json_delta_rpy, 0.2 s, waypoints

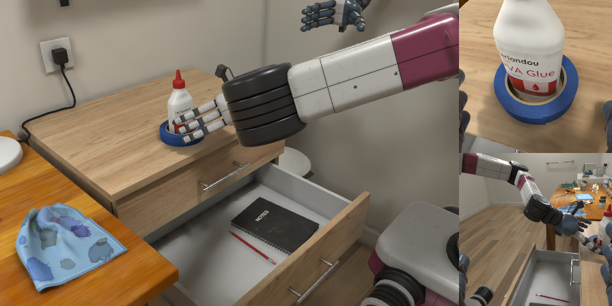R 563 -73 531, -26 96 -9, 96 27 1, 126, tips 0 -75 145, 23 74 147, 0 74 147, -23 74 147. L 662 310 348, 79 27 -55, 24 -96 -13, 126, tips 0 76 145, 23 -74 147, 0 -74 147, -23 -74 147. Camera -9 906 800, 59 -62 -52, -72 -70 0

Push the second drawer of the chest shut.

{"right": {"position": {"x": -0.3, "y": 0.2, "z": 0.1}}, "left": {"position": {"x": -49.3, "y": 1.4, "z": 0.1}, "rotation": {"roll": -3.8, "pitch": 2.3, "yaw": -2.1}, "thumb": {"thumb_x": 0.0, "thumb_y": -0.1, "thumb_z": 0.1}, "index": {"index_x": 0.0, "index_y": 0.1, "index_z": 0.0}, "middle": {"middle_x": 0.0, "middle_y": 0.1, "middle_z": 0.0}, "ring": {"ring_x": 0.0, "ring_y": -0.8, "ring_z": -0.4}}}
